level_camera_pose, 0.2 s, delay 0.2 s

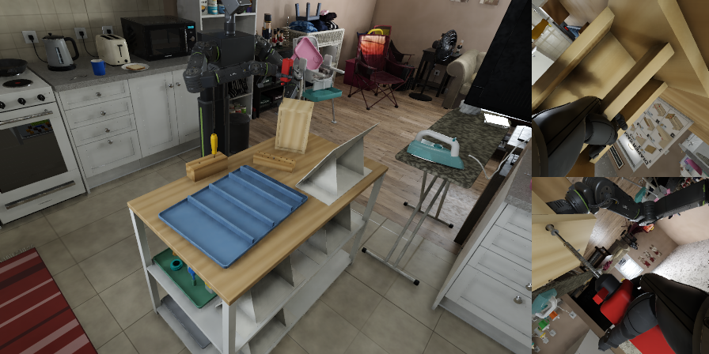R 167 448 1552, 94 6 -35, 34 12 93, 29, tips 12 0 106, 22 45 100, 4 38 100, -12 40 99, -24 49 90. L 273 712 1582, 90 0 -44, 44 -11 89, 0, tips 17 -64 75, 20 -49 101, 5 -30 74, -9 -21 60, -24 -89 85. Base. Camera 1646, 4 57 82, 100 -7 0
R542612638594506465534512593029t500500500i500500500m500500500r500500500l500500500 L568678645590500456544489589000t500500500i500500500m500500500r500500500l500500500 B500500500

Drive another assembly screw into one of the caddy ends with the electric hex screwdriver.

R542613637593505464535512593015t498523502i494486493m501493495r504492495l504493497 L568678645590500457542491590000t507488476i497514495m500505490r500503493
